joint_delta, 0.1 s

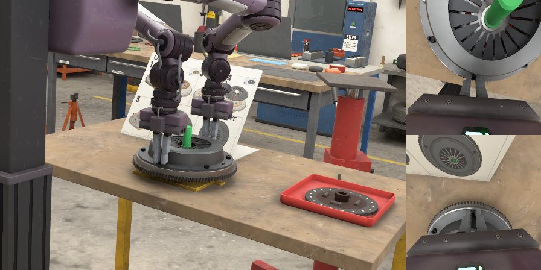R joints 80 17 -107 69 -68 -2 -49, 531 -96 872, 0 0 -100, 19 -98 0, 10. L joints 79 -10 -113 92 -69 -12 23, 289 -102 871, 0 0 -100, 19 -98 0, 10. Torso joints 824. Base. Camera -868 -918 1296, 83 50 -24, 53 -84 9

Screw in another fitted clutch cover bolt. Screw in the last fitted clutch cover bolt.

R465514561496471453750490 L539485465512539533248490 B500500500
